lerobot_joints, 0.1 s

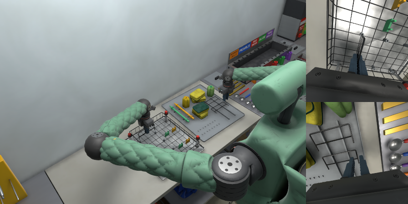R joints 54 70 -74 99 74 -75 32, 698 -533 862, 0 -1 -100, -4 -100 1, 16. L joints 86 34 -108 95 86 -71 -27, 786 111 903, -5 0 -100, -100 -1 5, 3. Torso joints 789. Base. Camera -216 740 2171, 62 -43 -66, -61 -79 -6
{"right_j1.pos": 54.5, "right_j2.pos": 69.8, "right_j3.pos": -74.1, "right_j4.pos": 99.4, "right_j5.pos": 74.5, "right_j6.pos": -74.6, "right_j7.pos": 32.3, "right_grip.pos": 14, "left_j1.pos": 85.6, "left_j2.pos": 33.5, "left_j3.pos": -107.9, "left_j4.pos": 94.6, "left_j5.pos": 86.3, "left_j6.pos": -71.2, "left_j7.pos": -27.2, "left_grip.pos": 3, "t1.pos": 789.1, "forward.pos": 0.0, "left.pos": 0.0, "turn_left.pos": 0.0}

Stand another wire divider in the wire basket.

{"right_j1.pos": 53.2, "right_j2.pos": 69.0, "right_j3.pos": -74.3, "right_j4.pos": 97.8, "right_j5.pos": 74.4, "right_j6.pos": -72.9, "right_j7.pos": 31.5, "right_grip.pos": 14, "left_j1.pos": 85.0, "left_j2.pos": 33.0, "left_j3.pos": -107.9, "left_j4.pos": 94.0, "left_j5.pos": 86.4, "left_j6.pos": -71.1, "left_j7.pos": -27.5, "left_grip.pos": 0, "t1.pos": 789.1, "forward.pos": 0.0, "left.pos": 0.0, "turn_left.pos": 0.0}
